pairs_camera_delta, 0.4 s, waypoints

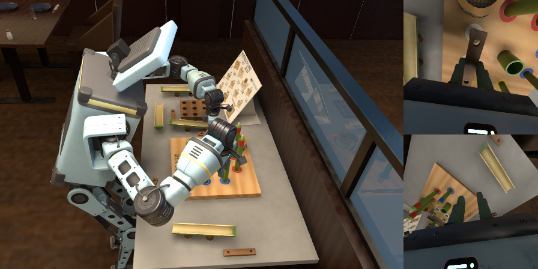R 79 131 1211, 7 67 74, -53 65 -54, 26. L 46 -10 1673, -5 77 64, 10 64 -76, 25. Base. Camera 1193, 5 -77 -64

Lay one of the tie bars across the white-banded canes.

R: position x=+0 y=+0 z=+0 | L: position x=+1 y=+10 z=+9 rotation rx=+0.4 ry=+0.4 rz=-0.4 grip=-24 | base forward=+0 left=+0 turn_left=+0.0
